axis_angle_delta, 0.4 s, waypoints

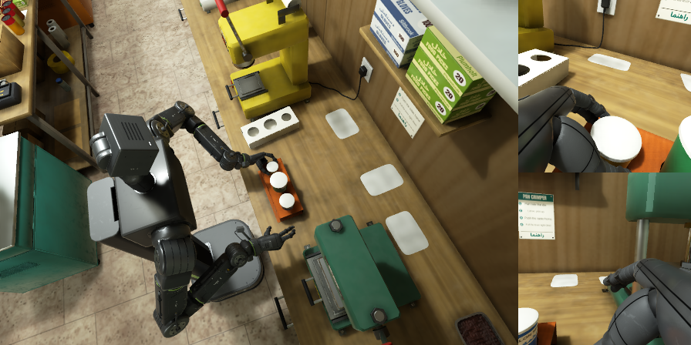R 384 -159 141, 59 49 -64, 80 -46 38, 81, tips 13 -10 103, 20 88 105, 5 89 106, -8 34 55, -18 33 50. L 446 139 71, 49 -58 -65, -76 -65 1, 54, tips 13 -5 105, 20 -72 106, 6 -72 106, -8 -34 48, -18 -34 43. Base. Camera 340 -456 1257, 3 45 -89, 94 -32 -12

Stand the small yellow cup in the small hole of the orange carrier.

right position: 0.0 0.0 0.0; rotation: 0.22 0.52 -0.83 0.1; thumb: 0.0 0.0 0.1; index: 0.0 0.1 0.0; middle: 0.0 -0.1 0.0; ring: 0.0 0.0 0.0; little: 0.0 0.0 0.0
left position: -2.8 3.3 4.1; gripper: 6.8; thumb: -0.1 0.9 0.0; index: 0.0 -1.0 0.0; middle: 0.0 -1.0 0.0; ring: 0.0 0.1 0.5; little: 0.1 0.1 0.7
base: 0.0 0.0 0.0
